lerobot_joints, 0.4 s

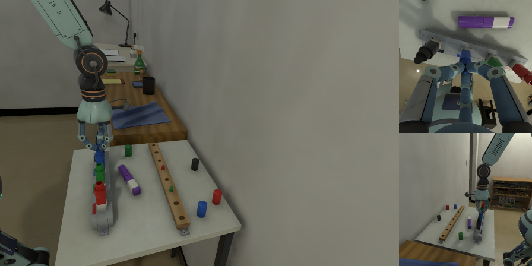R joints -7 14 131 -3 28 114, 340 42 134, 0 -1 -100, -24 -97 1, 6, tips 0 -11 145, 9 5 146, -10 6 146. Torso joints 289. Base. Camera 375 -611 519, 36 81 -46, 93 -35 11
{"j1.pos": -7.2, "j2.pos": 13.9, "j3.pos": 131.2, "j4.pos": -2.9, "j5.pos": 28.2, "j6.pos": 113.7, "grip.pos": 4, "thumb_x.pos": 0.0, "thumb_y.pos": -10.7, "thumb_z.pos": 145.4, "index_x.pos": 8.9, "index_y.pos": 4.9, "index_z.pos": 146.1, "middle_x.pos": -10.1, "middle_y.pos": 5.7, "middle_z.pos": 145.7, "t1.pos": 289.5, "forward.pos": 0.0, "left.pos": 0.0, "turn_left.pos": 0.0}

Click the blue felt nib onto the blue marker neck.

{"j1.pos": -7.4, "j2.pos": 13.1, "j3.pos": 131.2, "j4.pos": -2.9, "j5.pos": 29.1, "j6.pos": 113.5, "grip.pos": 7, "thumb_x.pos": 0.0, "thumb_y.pos": -14.2, "thumb_z.pos": 145.8, "index_x.pos": 11.1, "index_y.pos": 6.0, "index_z.pos": 146.3, "middle_x.pos": -12.4, "middle_y.pos": 6.7, "middle_z.pos": 145.9, "t1.pos": 289.5, "forward.pos": 0.0, "left.pos": -0.1, "turn_left.pos": 0.0}
